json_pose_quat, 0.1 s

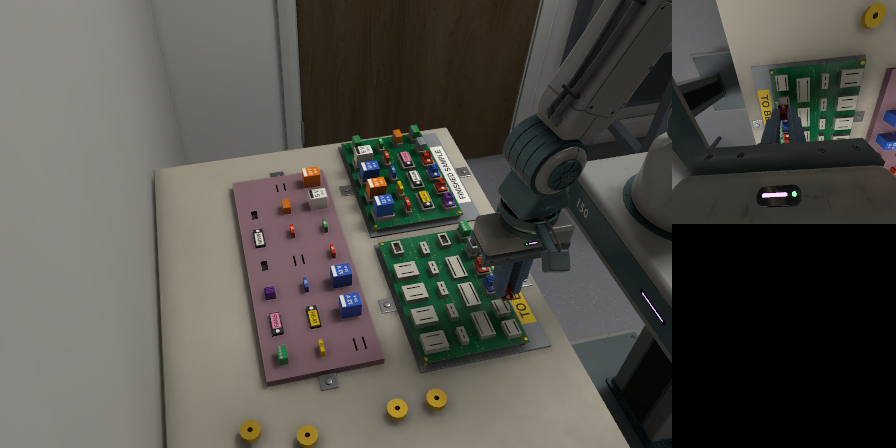R 369 80 58, 0 0 -100, 100 -1 0, 11. Base. Camera 711 566 730, -15 -69 -71, -98 22 0
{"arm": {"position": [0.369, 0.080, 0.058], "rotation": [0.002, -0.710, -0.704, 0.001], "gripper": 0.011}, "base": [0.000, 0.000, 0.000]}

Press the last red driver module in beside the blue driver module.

{"arm": {"rotation": [0.001, -0.707, -0.707, 0.001], "gripper": 0.000}}
